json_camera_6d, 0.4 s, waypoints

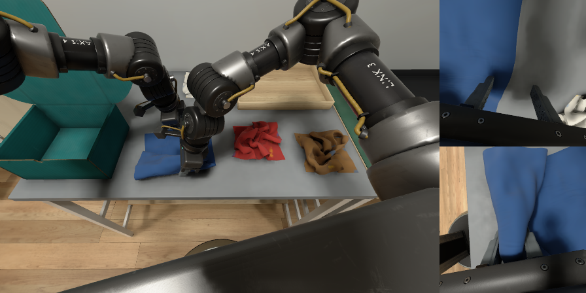R -114 64 559, -37 58 73, -16 -81 56, 31. L -143 -78 654, 8 39 92, -11 -91 40, 66. Base. Head -14 55. Camera 513, 0 -57 -82
{"right": {"position": [-0.114, 0.064, 0.559], "rotation": [-0.916, -0.094, -0.389, -0.156, -0.812, 0.562], "gripper": 0.031}, "left": {"position": [-0.143, -0.078, 0.654], "rotation": [-0.991, 0.130, 0.034, -0.105, -0.911, 0.398], "gripper": 0.066}, "base": [0.000, 0.000, 0.000], "head": [-0.243, 0.961]}

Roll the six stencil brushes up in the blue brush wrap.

{"right": {"position": [-0.113, 0.071, 0.553], "rotation": [-0.918, -0.101, -0.385, -0.147, -0.813, 0.564], "gripper": 0.030}, "left": {"position": [-0.144, -0.077, 0.656], "rotation": [-0.991, 0.130, 0.034, -0.106, -0.913, 0.393], "gripper": 0.066}, "base": [0.000, 0.000, 0.000], "head": [-0.243, 0.961]}
